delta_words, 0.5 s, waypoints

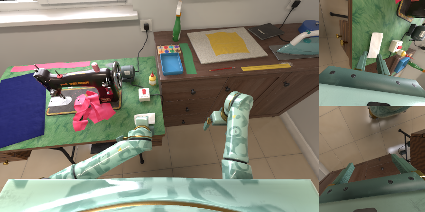R 278 631 273, 0 100 0, -100 0 0, 110. L -69 612 277, -3 79 62, -4 -62 78, 28. Base. Head 0 58. Camera 1435, 0 85 53, 100 0 0

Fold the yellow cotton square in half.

R right 0 L right 17 up 68 tipnear 18 open 8 E500499
